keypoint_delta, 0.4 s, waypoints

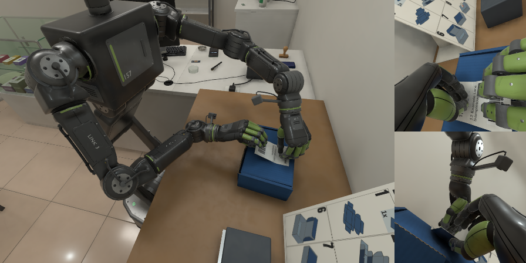R 180 496 423, 82 46 -33, 46 -88 -8, 24, tips 15 25 124, 21 64 125, 3 65 125, -13 65 121, -28 68 109. L 249 521 392, -4 100 1, -23 -2 97, 0, tips 16 -39 123, 21 -53 124, 4 -54 123, -12 -58 122, -28 -60 109. Base. Camera 609, -4 72 69, 100 6 0

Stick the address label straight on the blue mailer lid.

R495501501498504501503496500t500499500i500503500m501502500r500501500l500501500 L500515501498500502498500502t500497499i500500500m500499501l500500500 B500500500
